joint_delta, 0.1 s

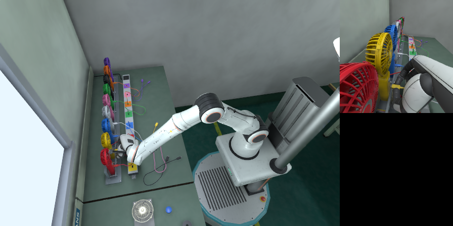R joints 2 43 90 127 -56 -5, 779 -185 62, 51 -14 -85, -21 -98 3, 0, tips 23 52 154, 26 80 156, 9 64 89, -14 61 79, -31 59 72. Torso joints 479. Base. Camera 615 476 1137, -15 -62 -77, -97 25 -1

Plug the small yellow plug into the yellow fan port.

R500501497501499499500t502510495i502490495m500500500r500500500l500500500 B500500500
